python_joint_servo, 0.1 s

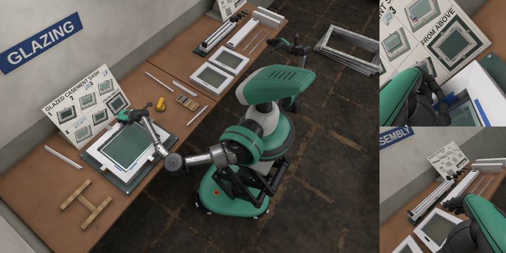R joints -16 29 98 135 81 -91 60, 253 -527 303, 78 35 -52, 41 -91 0, 96, tips 15 -12 123, 21 106 124, 4 106 125, -13 107 122, -28 104 102. L joints 74 46 -64 76 40 -56 34, 707 307 62, 15 14 -98, -99 -2 -15, 0, tips 17 -36 106, 19 -53 108, 7 -45 64, -10 -42 58, -22 -41 53. Torso joints 203. Base. Camera -4 783 1263, 27 -47 -84, -82 -57 5
right.servo_j([-0.276, 0.499, 1.717, 2.362, 1.417, -1.591, 1.054])
right.gripper.move(0.096)
right.move_thumb(0.015, -0.012, 0.123)
right.move_index(0.021, 0.106, 0.124)
right.move_middle(0.004, 0.106, 0.125)
right.move_ring(-0.013, 0.107, 0.122)
right.move_little(-0.028, 0.104, 0.102)
left.servo_j([1.299, 0.796, -1.109, 1.330, 0.703, -0.986, 0.589])
left.gripper.move(0.000)
left.move_thumb(0.017, -0.036, 0.106)
left.move_index(0.019, -0.053, 0.108)
left.move_middle(0.007, -0.045, 0.064)
left.move_ring(-0.010, -0.042, 0.058)
left.move_little(-0.022, -0.041, 0.053)
torso.move(0.203)
base.move(0.000, 0.000, 0.000)

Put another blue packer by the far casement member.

left.servo_j([1.299, 0.795, -1.109, 1.329, 0.704, -0.986, 0.589])
left.move_thumb(0.017, -0.034, 0.106)
left.move_index(0.019, -0.055, 0.108)
left.move_ring(-0.011, -0.042, 0.057)
left.move_little(-0.021, -0.041, 0.052)
